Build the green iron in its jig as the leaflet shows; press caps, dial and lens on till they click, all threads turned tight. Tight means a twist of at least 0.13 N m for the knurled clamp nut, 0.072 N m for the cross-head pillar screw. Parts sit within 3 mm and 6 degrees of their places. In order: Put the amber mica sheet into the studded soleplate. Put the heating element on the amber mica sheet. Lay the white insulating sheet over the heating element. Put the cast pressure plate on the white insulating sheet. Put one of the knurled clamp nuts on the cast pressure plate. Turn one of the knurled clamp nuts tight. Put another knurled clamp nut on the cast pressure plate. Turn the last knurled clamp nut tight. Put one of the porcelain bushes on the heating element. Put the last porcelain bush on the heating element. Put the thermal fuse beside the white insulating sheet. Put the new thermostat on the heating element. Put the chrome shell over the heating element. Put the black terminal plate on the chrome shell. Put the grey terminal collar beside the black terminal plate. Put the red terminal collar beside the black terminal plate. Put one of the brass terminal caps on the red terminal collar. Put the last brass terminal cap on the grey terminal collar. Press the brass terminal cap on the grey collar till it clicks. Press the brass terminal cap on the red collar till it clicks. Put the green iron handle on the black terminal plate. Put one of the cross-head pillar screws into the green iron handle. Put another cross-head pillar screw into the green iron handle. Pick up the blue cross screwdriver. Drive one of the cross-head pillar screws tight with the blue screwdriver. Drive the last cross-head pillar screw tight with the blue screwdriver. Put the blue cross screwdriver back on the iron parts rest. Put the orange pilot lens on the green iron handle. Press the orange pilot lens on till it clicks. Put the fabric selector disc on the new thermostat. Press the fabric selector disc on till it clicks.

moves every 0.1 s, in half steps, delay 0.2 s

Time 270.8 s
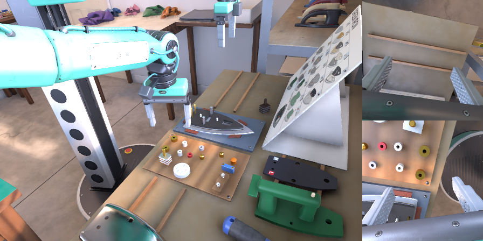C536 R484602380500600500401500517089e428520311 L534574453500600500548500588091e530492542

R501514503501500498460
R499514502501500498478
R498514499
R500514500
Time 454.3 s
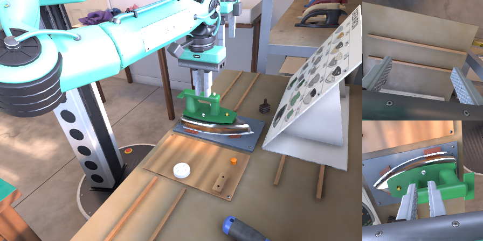C536 R508585388498600500415499553017e443533323 L535574454500600500548500588091e530492542

R512498399498558499500
R512500394498562499500
R512498394498562499500
R512498394498560499500
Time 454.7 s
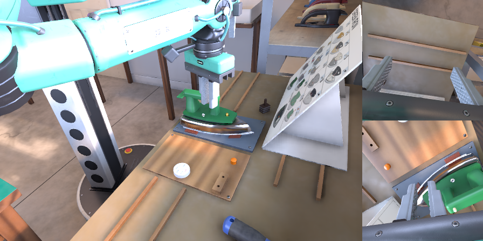C536 R511583369499600500441499581017e436527317 L535574453500600500548500588091e530492542

R514498395498560499500
R513498397498560499500
R514498395498560499500
R513498397498560499500e492482490
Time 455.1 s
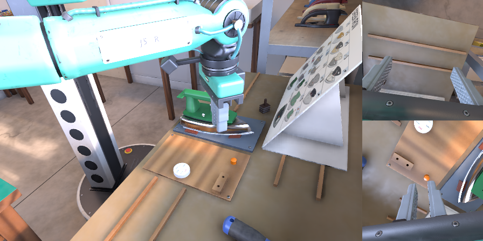C536 R514583346499600501482499598017e428522312 L535574453500600500548500588091e530492543

R513498397498560499500
R512498399498560499500
R511500403498558499500
R510508417498556499500
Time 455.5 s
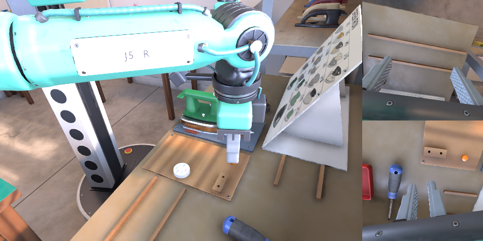C536 R517583324499600501526499597017e426518310 L535574453500600500548500588091e530492543

R507532440498542499500
R504564464
R501580484
R498576496
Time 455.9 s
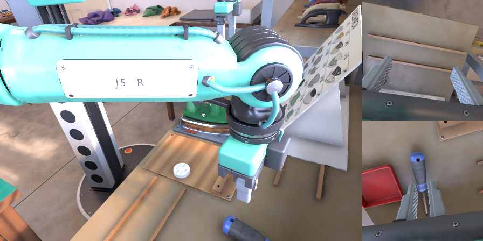C536 R519588308500600501558499582017e426519310 L535574453500600500548500588091e530492543

R496552502
R498522503498500499500
R499502502
hold
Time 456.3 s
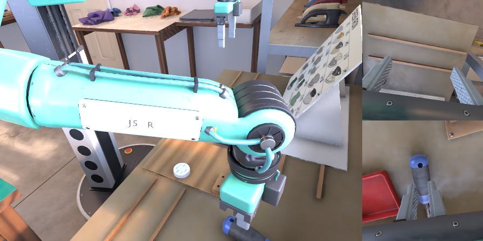C536 R520603306500600501558499582017e429525314 L535574453500600500548500588091e530492543

hold
R498516499500502500531
R497536498498504499500
R496544500
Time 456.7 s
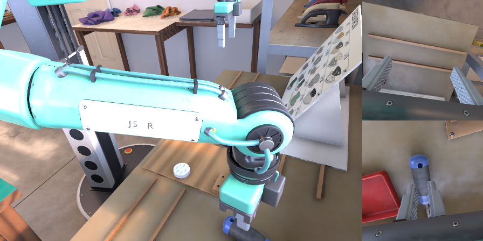C536 R520603306500600500558500582017e429526314 L535574454500600500548500588091e530492543

R497540501500502500500
R498538503
R498534503
R498520503
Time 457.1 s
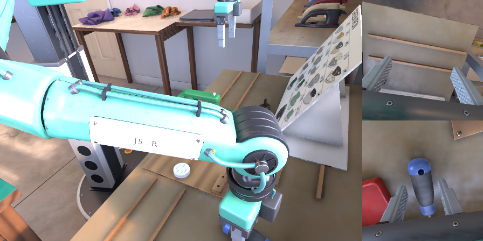C536 R519612305500600500560500580048e430529317 L535574453500600500548500588091e530492543

R497504501
hold
hold
hold
hold
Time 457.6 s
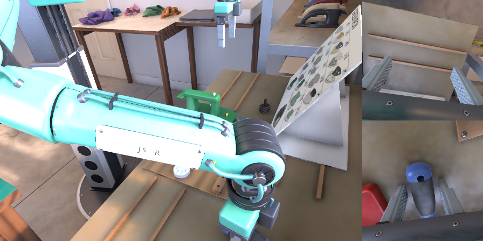C536 R519616305500600500560500580048e431532318 L535574453500600500548500588091e530492543

hold
hold
R498496503500500500473
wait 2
R499498502
hold
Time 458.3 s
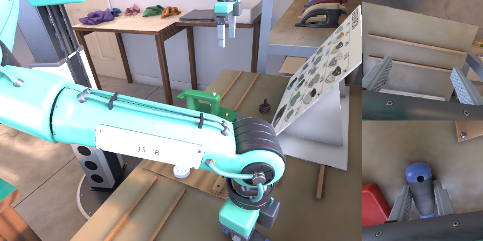C536 R519616306500600500560500580033e431532318 L535574454500600500548500588091e530492543

hold
R499470502 L499498502498500499460
R499440502 L499498502498500499460
R499412502e490460475 L498498503500500500471
R498402506
R493406515
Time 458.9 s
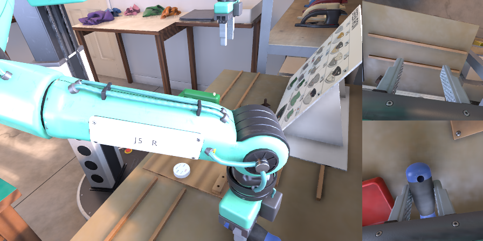C536 R519609306500600500560500580033e430529316 L535574453500600500548500588050e530492543

R489418529502504504500 L497498498500494500500
R481442542515522517500 L493496477500464500500
R474458552527540529500 L487494454501432498500
R469468563535548534500 L485492438501412498500
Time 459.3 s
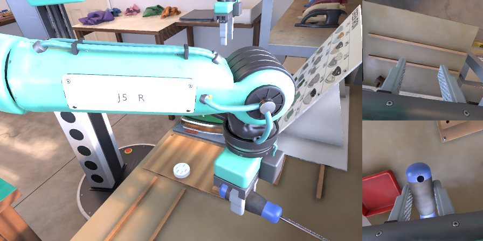C536 R518590310498600502562500579033e426521311 L534574453500600500544500590050e530492542

R467464579541550533500 L482490432500404500500
R466460587543550529500 L481488433500400500500
R467458590543548525500 L479488435501400498500
R470458590548548521500 L478482437499400497500
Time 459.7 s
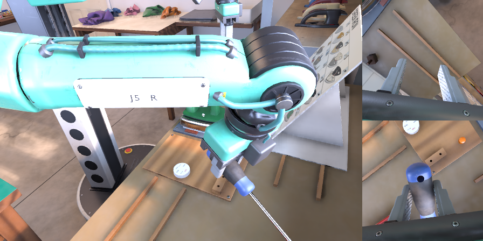C536 R512583323480593532585500553033e429523313 L531573439500600501481499598050e531496531

R472456589551550516500e453512499 L478476437498400499500
R475456588552552511500 L480470442500400500500
R476456587551552509500 L478464446500400500500
R477456585553550503500 L477454450501400498500
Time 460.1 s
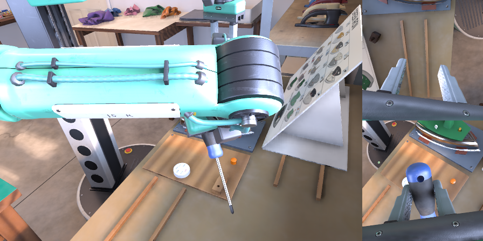C536 R506575341486573567598500521033e422525313 L527569425500600500420500561050e530499519

R481452583552550497500 L475446453501400498500
R482452581552550493500 L474438455498400499500
R484454578551550490500 L473436460498400499500
R488458571550552484500 L475434461500398500500
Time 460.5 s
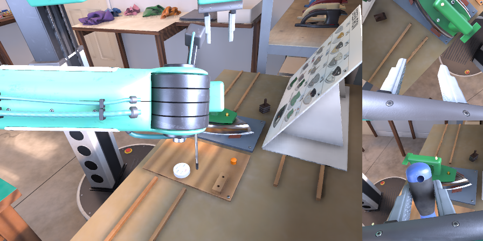C536 R502565358513544589599500486033e404526313 L523559414500600501400500493050e529499508

R492462561545548481500 L475438461501400498500
R500474559530532486500 L475448461501412498500
R512488564513514494500 L475460461500430500500
R524500567 L472472454500458500500
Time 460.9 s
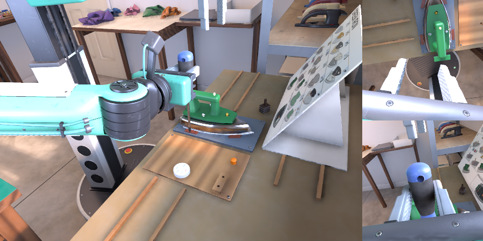C536 R499557372547509588588500453033e383534322 L518546405500600500430500428050e528496499

R531508567 L468480446
R532512562 L464488444
R525510554 L467494451
R514504535 L479498473
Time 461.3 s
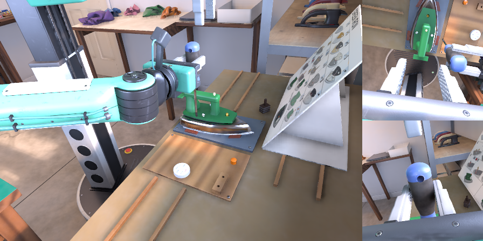C536 R505558386549506587587501450033e384542328 L512541394500600500450500413050e525493488

L490498494
L498498503
hold
hold
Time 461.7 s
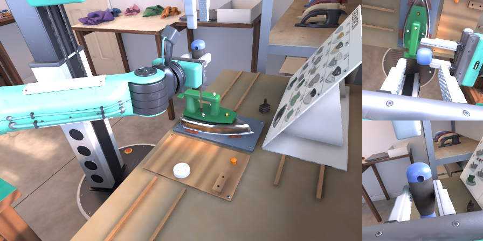C536 R508559391549506587587501450033e389545330 L508541389500600500450500413050e522492481

hold
R497500501
hold
hold
hold
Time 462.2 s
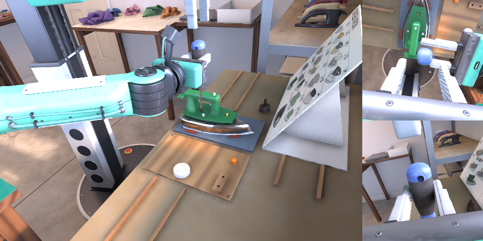C536 R508559391549506587587501450033e389545330 L508541389500600500450500413050e522492481

L493520500
L488542497497500501500
L488554497
L492552502
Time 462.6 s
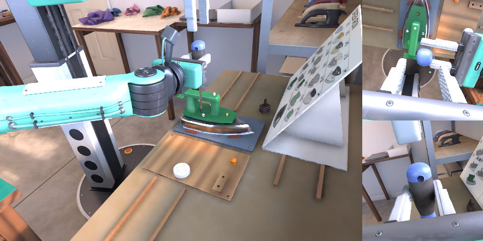C536 R508559391549507587587501450033e389545330 L508544389500600500450500413050e522493481

L496552502
L498552503
L499548502
L498542503
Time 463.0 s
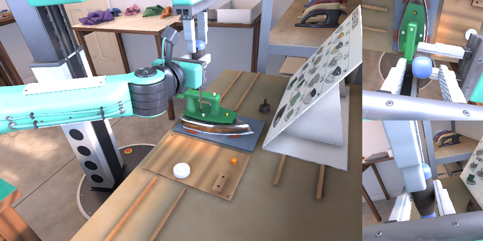C536 R508559391549507587587501450033e389545330 L507556388500600499450499413050e521499481

L496524502
L498508503
hold
hold
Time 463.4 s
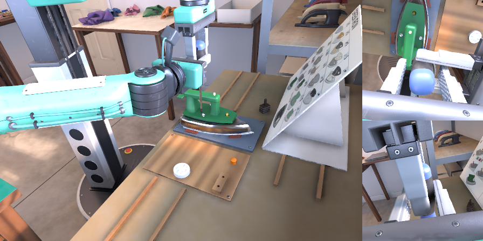C536 R508559391549506587587501450033e389545330 L507563388500600499450499413050e520504481

L499498502500500500468
hold
hold
L496496502
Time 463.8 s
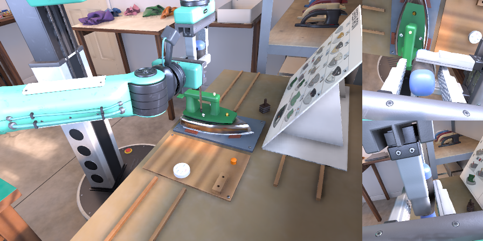C536 R508559391549506587587501450033e389545330 L507563388500600499450499413037e520504481

hold
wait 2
R499498502500500500519
hold
hold
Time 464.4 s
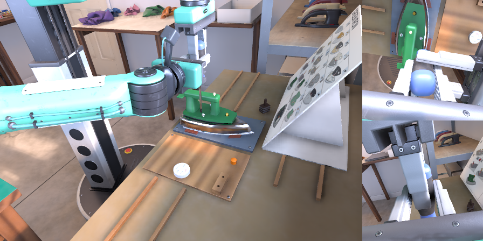C536 R508559391549506587587501450033e389545330 L507563388500600499450499413029e520504481

hold
R490498489
R477496465
R464496442
